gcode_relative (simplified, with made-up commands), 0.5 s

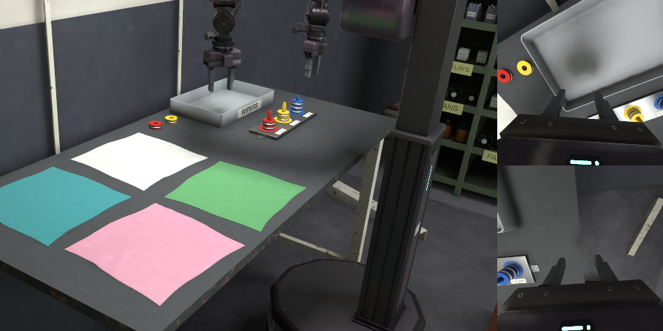R 388 -363 96, 0 0 -100, 0 -100 0, 56. L 515 60 110, 0 0 -100, -50 -86 0, 56. Base. Camera -427 1556 671, 43 -79 -43, -86 -51 8

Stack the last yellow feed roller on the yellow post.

T2 G91 G1 X70.0 Y84.6 Z-3.8 A-0.4 B0.1 C7.3 S56.4
